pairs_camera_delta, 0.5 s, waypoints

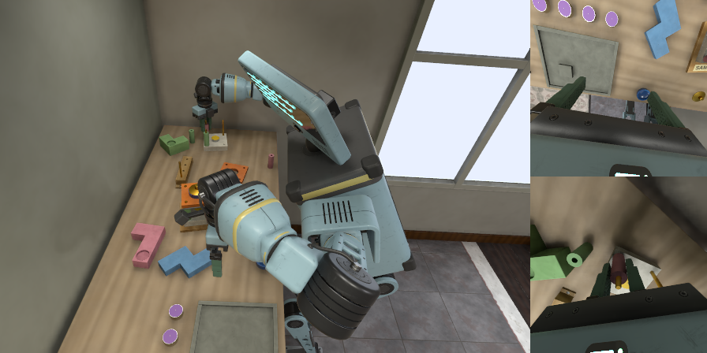R -281 -231 1541, -7 76 64, 68 -43 59, 25. L -107 184 799, -7 77 64, 5 -64 77, 110. Base. Camera 1717, 7 -77 -64

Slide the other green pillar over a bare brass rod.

R: position x=+0 y=-8 z=-6 rotation rx=+0.0 ry=+0.0 rz=-0.1 grip=+11 | L: position x=+0 y=+0 z=+0 | base forward=+0 left=+0 turn_left=+0.0
